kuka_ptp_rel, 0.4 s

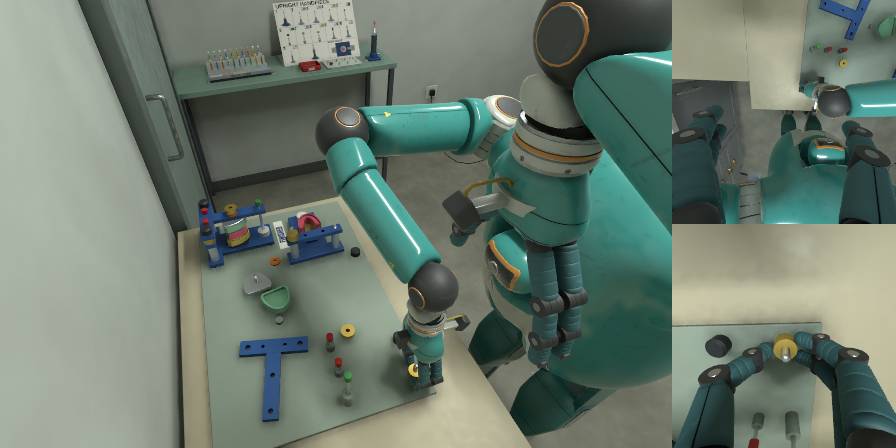R joints 115 31 -97 115 90 -66 15, 332 31 28, 0 0 -100, -3 100 0, 22, tips 0 -20 146, 12 19 147, -12 19 147. L joints 128 66 -54 106 -51 115 -7, 343 146 406, 0 0 -100, 0 -100 0, 126, tips 0 75 145, 12 -74 147, -12 -74 147. Torso joints 443. Base. Camera 565 336 707, -21 -72 -66, -95 30 -2

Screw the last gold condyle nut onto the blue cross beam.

R: PTP_REL {A1 0.25, A2 0.24, A3 0.25, A4 0.23, A5 0.34, A6 -0.19, A7 -0.04}
R: GRIP(4.8)
R: SET_thumb({thumb_x 0.0, thumb_y 8.0, thumb_z -2.6})
R: SET_index({index_x 0.0, index_y -2.8, index_z -1.6})
R: SET_middle({middle_x 0.0, middle_y -6.7, middle_z -1.5})
